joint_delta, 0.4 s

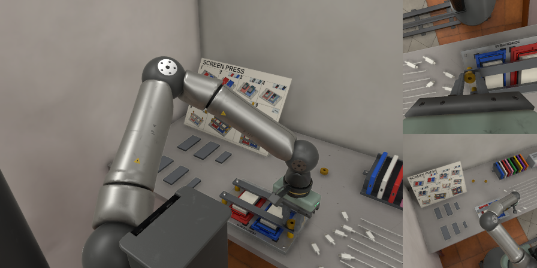R joints 58 59 -69 117 68 59 113, -111 -424 67, 0 0 -100, 99 -11 0, 25. Torso joints 528. Camera -318 177 757, 54 -64 -55, -79 -62 -5

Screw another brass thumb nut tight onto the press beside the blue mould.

R501498502500498498492510
